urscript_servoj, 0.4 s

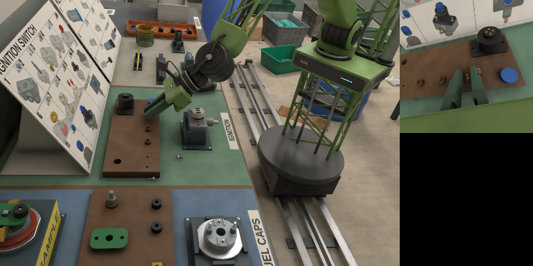R joints -1 49 94 -101 27 -52, 1069 -89 33, 60 -43 -67, -58 -81 0, 18. Torso joints 592. Base. Camera 1558 520 559, -62 -51 -59, -69 71 11
servoj([-0.0178, 0.8593, 1.6473, -1.7568, 0.4688, -0.9007])
rq_move(211)
set_torso([0.592])
set_base([0.000, 0.000, 0.0000])

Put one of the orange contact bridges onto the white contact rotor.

rq_move(255)
